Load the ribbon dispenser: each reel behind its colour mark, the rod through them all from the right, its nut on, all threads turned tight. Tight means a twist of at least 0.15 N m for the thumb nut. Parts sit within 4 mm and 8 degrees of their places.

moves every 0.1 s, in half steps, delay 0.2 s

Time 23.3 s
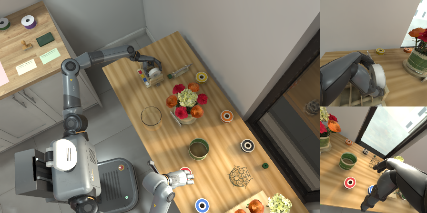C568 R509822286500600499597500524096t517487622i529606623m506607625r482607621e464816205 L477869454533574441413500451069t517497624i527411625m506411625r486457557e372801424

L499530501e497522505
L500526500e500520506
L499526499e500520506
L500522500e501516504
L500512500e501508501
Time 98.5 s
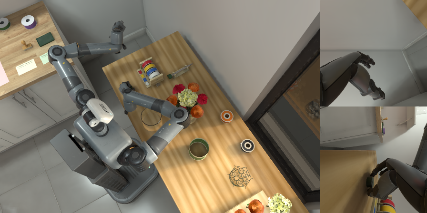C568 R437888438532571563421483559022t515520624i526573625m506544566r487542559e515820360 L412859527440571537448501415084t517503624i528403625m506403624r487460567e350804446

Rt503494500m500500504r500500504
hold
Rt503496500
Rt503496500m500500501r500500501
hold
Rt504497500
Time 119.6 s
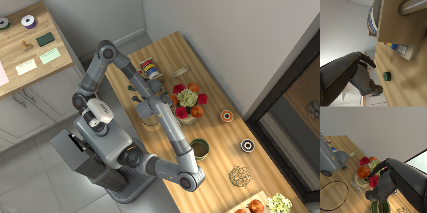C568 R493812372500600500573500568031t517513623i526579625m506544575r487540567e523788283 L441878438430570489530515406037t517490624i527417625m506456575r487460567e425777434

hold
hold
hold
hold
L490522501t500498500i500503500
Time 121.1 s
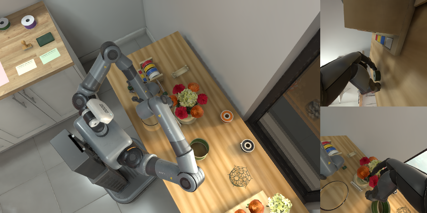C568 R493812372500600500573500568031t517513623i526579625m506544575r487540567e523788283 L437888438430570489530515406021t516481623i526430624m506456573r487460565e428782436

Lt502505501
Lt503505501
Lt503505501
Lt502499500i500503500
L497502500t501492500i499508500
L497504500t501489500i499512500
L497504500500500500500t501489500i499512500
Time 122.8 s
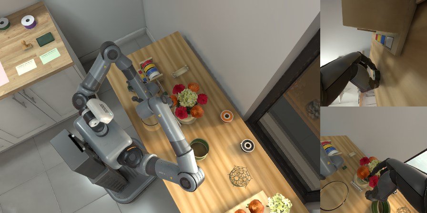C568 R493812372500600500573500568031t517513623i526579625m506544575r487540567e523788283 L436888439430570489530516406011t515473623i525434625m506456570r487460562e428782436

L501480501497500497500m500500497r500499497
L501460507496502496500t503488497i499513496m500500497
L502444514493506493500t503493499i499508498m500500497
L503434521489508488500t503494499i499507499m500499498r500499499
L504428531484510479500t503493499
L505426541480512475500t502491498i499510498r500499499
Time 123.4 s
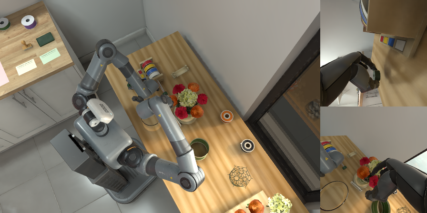C568 R493812372500600500573500568031t517513623i526579625m506544575r487540567e523788283 L437881440432572489528512405012t515473623i525434625m506456565r487459558e422777436

L504428547479514473500t502489498i499511497e379472506
L508430549479516473500t502487497i499513496e376498514
L511438549479516473500t502486496i499514495e381532528
L514446555478514472500t503484496i499515495e393550530
L515462559476512473500e418550525
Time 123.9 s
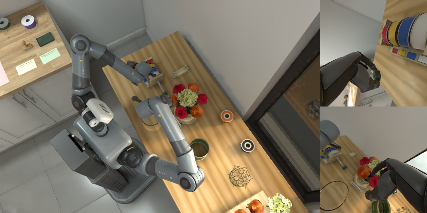C568 R493812372500600500573500568031t517513623i526579625m506544575r487540567e523788283 L439862451448583481517489402013t516474623i525434625m506455564r486458556e391769439

L519474561476512473500t503487497i499512496e441548521
L522486561476512473500t503492498i499508498m500500499
L525492564476512473500t503493499i499506499
L523494562476510473500i499507498
L523498562476510473500t502490498i499509497
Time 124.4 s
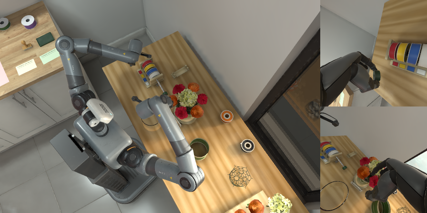C568 R493812372500600500573500568031t517513623i526579625m506544575r487540567e523788283 L444853466467588467500465406013t515474623i525434625m506455564r486458556e371781446

L521508556476512473500t502489498i499511497
L518518551478512472500t502487497i499512497
L514532543478512472500t503485496i499513496
L511544536476512470500t503484496i499515495
L508554530476512470500
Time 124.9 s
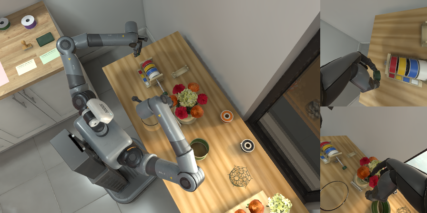C568 R493812372500600500573500568031t517513623i526579625m506544575r487540567e523788283 L451854481484585449480447418013t516474623i525434625m506455563r486458556e370786448

L507560526478512472500t503485496
L508564525478512472500e522528518
L507564523478512472500
L509558519480512475500
L511550512483510478500
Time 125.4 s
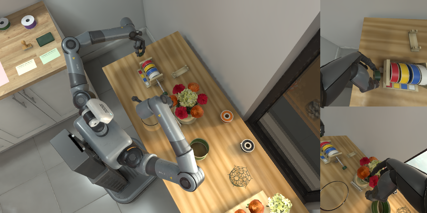C568 R493812372500600500573500568031t517513623i526579625m506544575r487540567e523788283 L454868489499574432456439434012t515473623i525434625m506455563r486458556e373794453

L511538501487508482500t504487497i499513496
L510526494491504490500t504489497i499511497
L507512493496502496500t503490498i499510498
Lt503493499i500506499
Lm500500501
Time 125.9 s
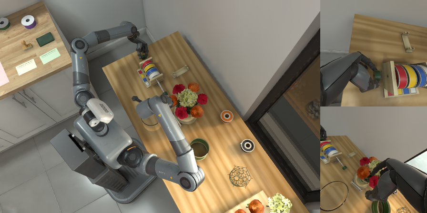C568 R493812372500600500573500568031t517513623i526579625m506544575r487540567e523788283 L457880491505562422440439448012t515474623i525434625m506455563r486458556e379803457

Li499507498
Lr500500501
hold
hold
R469526522503508495500t500499500i500501500e506480546
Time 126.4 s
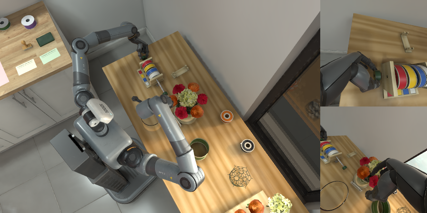C568 R493812372500600500573500568031t517513623i526579625m506544575r487540567e523788283 L457880490505562422439440448013t516474624i525433625m506455564r486458557e379803457

R439552546506516486500
R429562558507518483500
R434562564508518485500i500501500e487456642
R445562568506518486500e464450634 Lt501493498
R455562570506516486500e443446623
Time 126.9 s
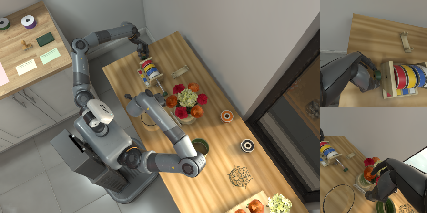C568 R484820380508600503579492561032t517513623i526579625m506544575r487540567e525782301 L457880490505562422439440448013t516474624i525433625m506455564r486458557e379803457

R467562575508516488500e435458614
R477562582506516489500e440482610
R490566579506516489500e439494597
R503570572509516486500e437498585
R516574560509514484500e447512576
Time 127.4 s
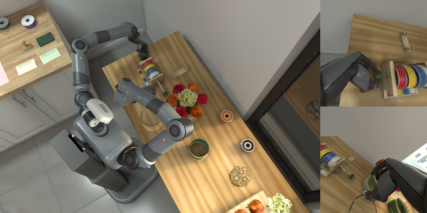C568 R473837399521598506585479547033t517513623i527580625m506544575r487540567e511771334 L457880490505562422439440448013t516474623i525434625m506455564r486458557e379803457

R526580547511512482500
R539588538511512479500
R549590531511512479500
R552594529511512477500
R548588524510510478500e453544558
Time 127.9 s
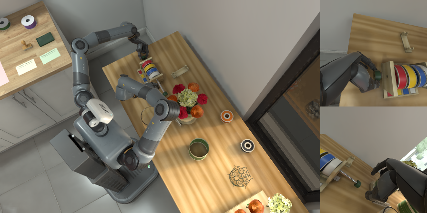C568 R479858415538592510586461534033t517513623i527580625m506544575r487540567e498776356 L457880490505562422439440448013t516474623i525434625m506455564r486458557e379803457

R529552514506506486500e461520535
R510518505e484504512 L499500499499500499500
hold
L501498499
hold
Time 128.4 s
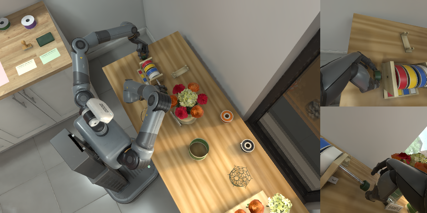C568 R489875420552585513581447524033t517513623i527580625m506544575r487540567e490785367 L457880490505562422439440449013t516474623i525434625m506455564r486458557e379803457

hold
hold
hold
hold
R508510501t500501500i500499500
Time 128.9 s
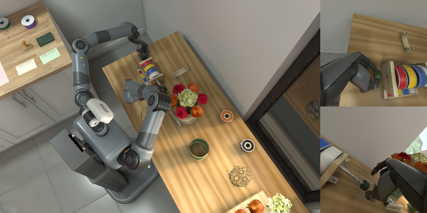C568 R489875420552585513581447524033t517513623i527580625m506544575r487540567e490785367 L457880490505562421439440449013t516474623i525434625m506455564r486458557e379803457

R514522504t500506500i499494500m500500499r500500499
R517526504t500502500i500498500m500500501r500501500
R517526504t501504500i500496500m500500499r500500499
R515526502t500500501i500501500m500500501r500500501
R514524501
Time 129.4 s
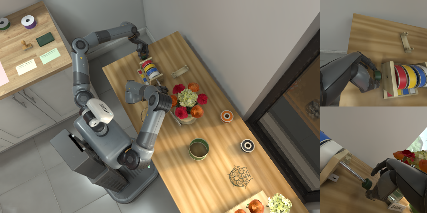C568 R492879421552585513581447524028t517516623i526577625m506544575r487541566e490787368 L457880490505562421439440449013t516474623i525434625m506455564r486458557e379803457

R508514501t500499500i500501500
R504504502 Lt500493499
hold
hold
hold
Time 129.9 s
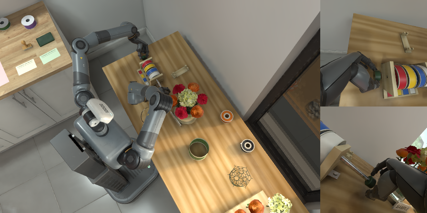C568 R494883421552585513581447524028t517516624i526577625m506544575r487540567e491790369 L457880490505562421439440449013t515474623i525434625m506455564r486458557e379803457

Rt500506500i500494500
R501502499t500511500i499489500
R501502499499500499500t500512500i499488500
Rt500501500i500498500m500500499r500500499
Rt500504499i499496498m500500498r500500498
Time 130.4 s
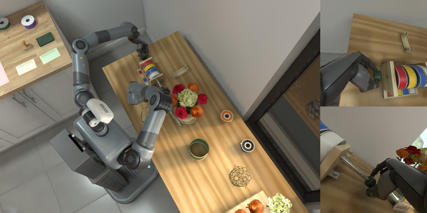C568 R494883421552585513581447524018t517522624i526570625m506544575r487540567e491790369 L457880490505562421439440449013t514474623i525434625m506455564r486458557e379803457

Rt501509498i500491497m500500497r500500497
Rt501512497i499488497m500500497r500500497 Lt503493498
Rm500500497r500500497
Rt501512497i499488497m500500497r500500497
Rm500500497r500500497
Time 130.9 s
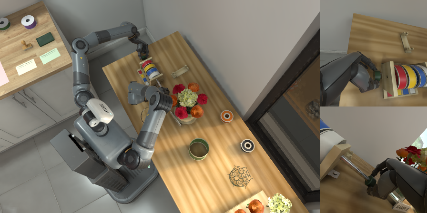C568 R494883421552585512581447525015t517525623i525567625m506544572r487540564e491790369 L457880490505562421439440449013t515474623i525434625m506455564r486458557e379803457

R499498499m500500497r500500497
R499492501496498498500m500500497r500500497
R496486504490498495500
R494482505489498494500m500500497r500501498
R494482505489498494500
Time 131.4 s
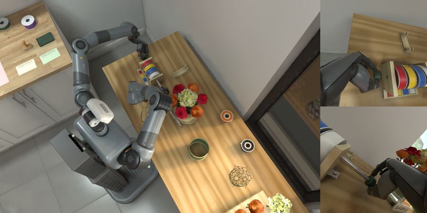C568 R494882421553584511580447526014t516525623i525567625m506544568r487540559e491790369 L457880490505562421439440449013t516474623i525434625m506455564r486458557e379803457

R494484508493496495500
R492488512499494499500m500501498r500501499
R489492518507492505500
R487496522515488508500
R486500523519486510500
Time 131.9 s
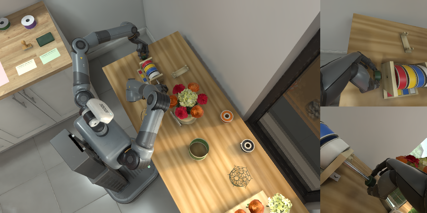C568 R493879424555583508577445532014t516525623i525567625m506545564r487542558e488788369 L457880490505562421439440449013t516474623i525434625m506455564r486458557e379803457

R486500523521486511500
R486500523519486512500
R487500522518488511500
R489500518515490508500
R492500509510494505500
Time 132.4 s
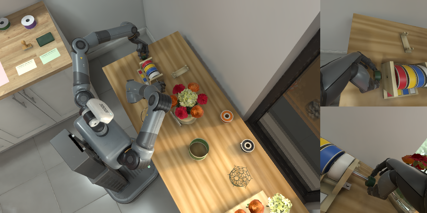C568 R489879431545585528579448532015t516525623i525567625m506545564r487542557e490787368 L457880490505562421439440449013t516474623i525434625m506455564r486458557e379803457

R496500504
R499500501501498501500
hold
Rt503511498r500501499
hold
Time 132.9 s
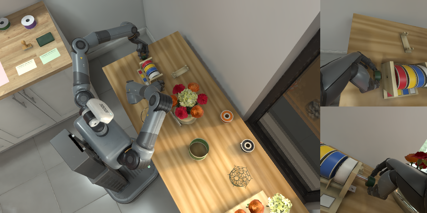C568 R487879433541584535580449532015t516525623i525567625m506545564r487542557e491787368 L457880490505562421439440449013t516474623i525434625m506455564r486458557e379803457

hold
hold
R497498503500502500500
R494500508501502501500
R492500509
R492500509
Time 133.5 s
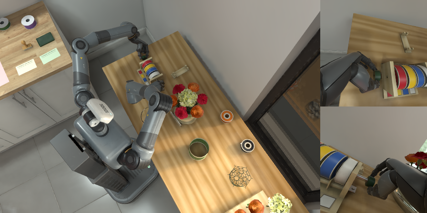C568 R487879434541584535580449531015t516525623i525567625m506545564r486543556e491787368 L457880490505562421439440449013t516474623i525434625m506455564r486458557e379803457

R494500508
R495500507
R497500505
hold
hold
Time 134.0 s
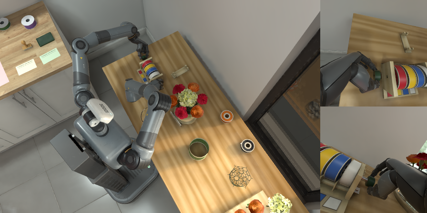C568 R486879436540585535580449531015t517525623i525567625m506545564r486543556e490788369 L457880490505562421439440449013t516474623i525434625m506455564r486458557e379803457

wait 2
R495500507
R491500516
R489500521
R489500521
R491500516
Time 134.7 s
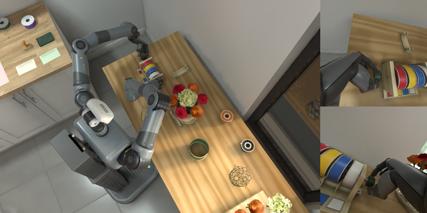C568 R485879438540585535580449531015t517525623i525567625m506545564r486543556e489789370 L457880490505562421439440449013t516474623i525434625m506455564r486458557e379803457

R494500511
R497500505
hold
hold
hold
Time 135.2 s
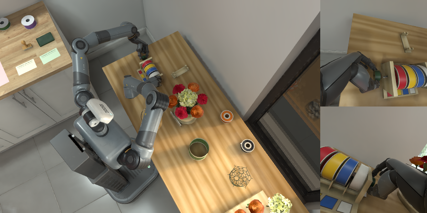C568 R483879441540585535580449531015t516525623i525567625m506545564r486543556e487791371 L457880490505562421439440449013t516474623i525434625m506455564r486458557e379803457

hold
L501500492501498501500
L500500484503494503500
L501500483
L501500489
L503500495
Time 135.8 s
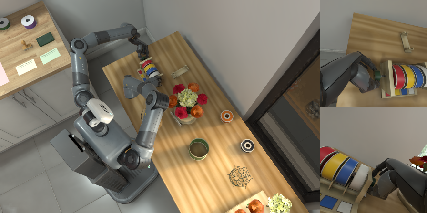C568 R483879441540585535580449531015t516525623i525567625m506545564r486543556e487791371 L458880488506563422441439446013t516474623i525434625m506455564r486458557e378802457

L503500497
L503500497
hold
Rt504512498 L499500499
hold
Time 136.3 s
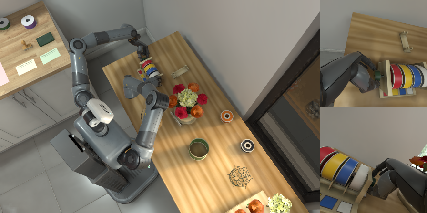C568 R483879441540585535580449531015t516525623i525567625m506545564r486543556e487791371 L458880486506563422441440446013t516474623i525434625m506455564r486458557e377802457

L499502499
hold
L500502500
L501502501
L501500501
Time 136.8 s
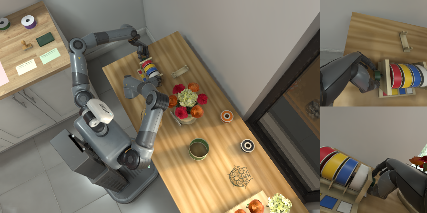C568 R483879441540585535580449531014t516525623i525568625m506545564r486543556e487791371 L458880486506563422441440446013t516474623i525434625m506455564r486458557e376802456

hold
L502498496
L505500493
L503500492
L503500492
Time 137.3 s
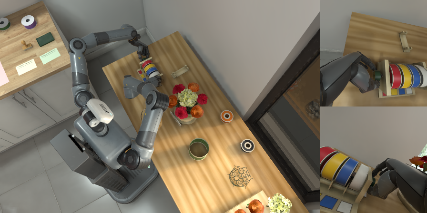C568 R483879441540585535580449531014t516525623i525568625m506545564r486543556e487791371 L459880485506563422441440446013t516474623i525434625m506455564r486458557e377802456

hold
Lt501493499
hold
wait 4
R501500501499506508500t504513497i498485496 L501502499508502485500e485494495
R501500501499512517500t504514496i498484495 L501502499515506468500
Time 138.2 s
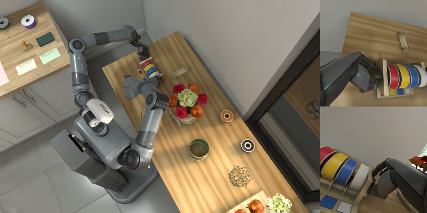C568 R483879441540585535580449531015t516525623i525568625m506545564r486543556e487791371 L459880484506563422441440446013t515474623i525434625m506455564r486458557e376801456

R503498503493510522500 L497500497522504456500t502492499i500507498
R504498504487504525500 L495500497527502449500t502490498i500509497
R505498503487500525500 L495500497525500453500t501489498i499511497r500500499
R503498503490500519500 L497502497521498463500t501488497i499513496
R501500501494500511500 L499502499513498478500t502486497i499514496
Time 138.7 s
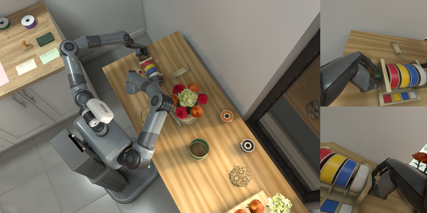C568 R483879442528592527589465528014t516525623i525567625m506545564r486543556e493791369 L459880484527570434424472441013t516474623i525434625m506455564r486458557e365802454

Lt502485496i499515495
hold
Lt502487497i499514496
Rt506514497 Lt502489498i499511497
Lt501496499i500504499
Lt500501500i500499500
Lt500501500i500499500
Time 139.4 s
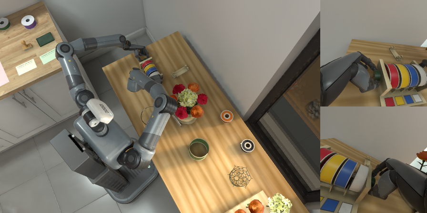C568 R483879442521595524591472530014t516525623i525567625m506545564r486543556e497791367 L460880484537571439422487438013t515474623i525434625m506455564r486458556e359804452

Lt500502500i500498500
Lt500502500i500498500
L500500500t500506500i500494500m500500502r500501502
Lt501507500i501493500m500501505r500501505
Lm500502507r500501505
Lt501503500m500501507r500501506
Lt501501500m500500506r500501505
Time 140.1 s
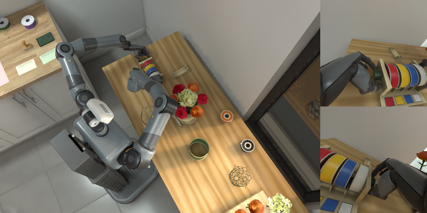C568 R483879442521595524591472530014t516525623i525567625m506545564r486543556e497791367 L460880484536571439422487438023t515481623i526426625m506456567r487459560e359804452

Lr500501504
Lr500500503
Lm500500501
L500500500501500501500
L501498501514502506500
L503496500526502511500
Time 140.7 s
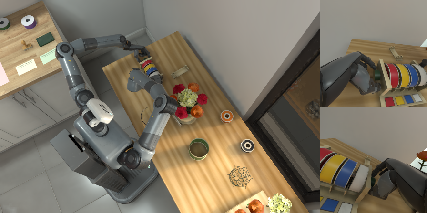C568 R483879442521595524591472530014t516525623i525567625m506545564r486543556e497791367 L460880484537571439422487438026t516483623i526424625m506456574r487460566e359804452

L504494499530500513500
L502494496529500514500
L491496492519504507500
L478496487508506501500
L472482487
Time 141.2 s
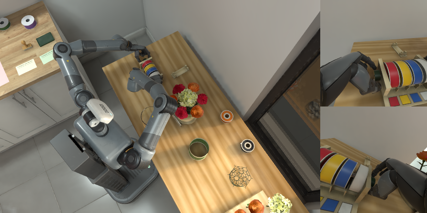C568 R483879442521595524591472530014t516525623i525567625m506545564r486543556e497791367 L460880485528585455423492437026t516483623i526424625m506456575r487459567e357801449

Rt506515497 L479464492501502499500
L504464507i499505500
L530476524i499507499
L549496531i500503500
L549514526i500501500
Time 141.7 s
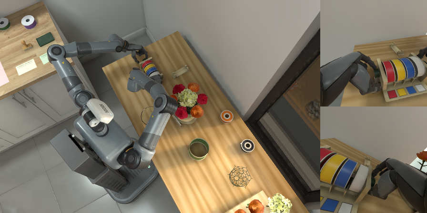C568 R483879441521595524591472530015t517525623i525567625m506545564r486543556e497791367 L456874483527587458421495439027t516483623i526423625m506456575r487459567e351800446

L524530508i500499500
L498542494500500500500
L496558493e515506508
L510556499t500492500
L496532496t501492500
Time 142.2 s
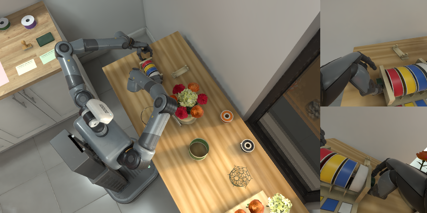C568 R483879441521595524591472530014t517525623i525567625m506545564r486543556e496791367 L463877487527586457421494439031t517489623i526425625m506456575r487459567e360801451

L470512484t501491500
L455502476
L456496478t501500500
L479480489t500502500
L503462500t500503500
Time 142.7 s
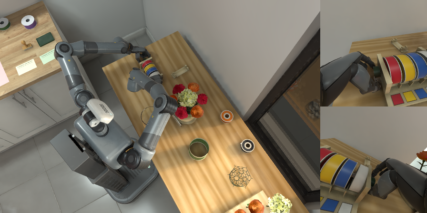C568 R483879442521595524591472530014t517525623i525567625m506545564r486543556e497791366 L459885484527586457421495439023t517480623i526425625m506456575r487459567e357802450

L499452499
L489450494
L504462507i500505500
L530476524i499507500
L549498531i500503500
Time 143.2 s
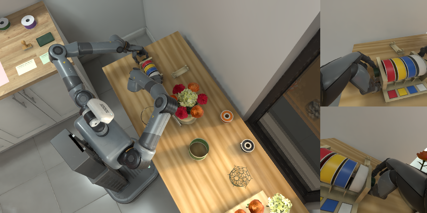C568 R483879442521595524591472530014t517525624i525567625m506545564r486543556e497791366 L456876482527586458421495439028t517483623i527420625m506456575r487459567e351801446

L549514526i500499500e554494527
L524530508i500499500
L498540494i500499500
L496558493
L508558501t500493500
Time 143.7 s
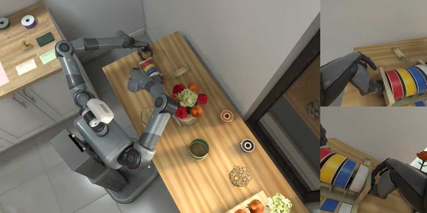C568 R483879441521595524591472530014t517525624i525567625m506545564r486543556e497791367 L464875488527586457421495439030t517487623i526425625m506456575r487459567e361800451

L496534496t500492500
R501500501 L471512483t500491500
L455502476t501493500
R499500501 L456496480t500499500
L479480492t500502500
